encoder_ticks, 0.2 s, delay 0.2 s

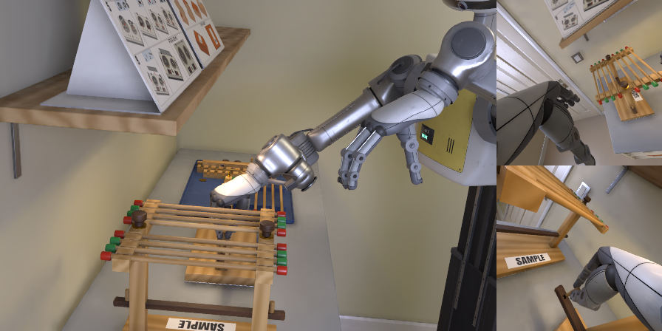R joints 47 21 -58 101 9 -82 59, 672 11 174, 18 -4 -98, 96 21 16, 0, tips 16 36 134, 18 56 135, 7 49 67, -11 46 60. L joints 22 86 8 130 79 -89 46, 519 431 460, 0 0 -100, -100 0 0, 104, tips 9 10 133, 25 -112 135, 6 -113 135, -11 -113 131. Torso joints 892. Base. Camera 975 1227 755, -27 -91 -31, -96 26 6
2579,2286,1393,3199,2153,1116,2724,0,16,36,134,18,56,135,7,49,67,-11,46,60,2302,3022,2135,3532,2951,1040,2569,104,9,10,133,25,-112,135,6,-113,135,-11,-113,131,892,0,0,2048

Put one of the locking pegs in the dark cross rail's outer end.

2579,2282,1387,3191,2150,1114,2721,0,20,53,128,21,40,128,7,49,67,-11,46,61,2303,3022,2135,3532,2951,1040,2569,104,9,10,133,25,-112,135,6,-113,135,-11,-113,131,892,0,0,2048
